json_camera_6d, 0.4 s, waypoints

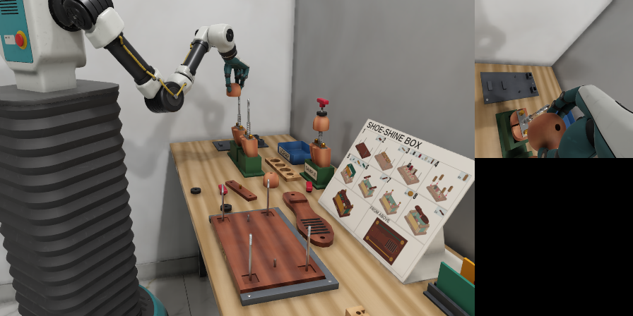R -13 -272 1477, 0 94 33, 52 -28 80, 48, tips 14 14 124, 24 77 126, 6 76 126, -10 43 56, -22 42 51. Base. Camera 536, -1 -94 -33
{"arm": {"position": [-0.013, -0.272, 1.477], "rotation": [-0.852, -0.171, 0.494, 0.523, -0.280, 0.805], "gripper": 0.048, "thumb": [0.014, 0.014, 0.124], "index": [0.024, 0.077, 0.126], "middle": [0.006, 0.076, 0.126], "ring": [-0.010, 0.043, 0.056], "little": [-0.022, 0.042, 0.051]}, "base": [0.000, 0.000, 0.000]}

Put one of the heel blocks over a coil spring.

{"arm": {"position": [0.009, -0.309, 1.514], "rotation": [-0.860, -0.163, 0.484, 0.510, -0.288, 0.810], "gripper": 0.033, "thumb": [0.016, 0.028, 0.123], "index": [0.023, 0.069, 0.124], "middle": [0.007, 0.069, 0.124], "ring": [-0.010, 0.043, 0.056], "little": [-0.022, 0.042, 0.051]}, "base": [0.000, 0.000, 0.000]}
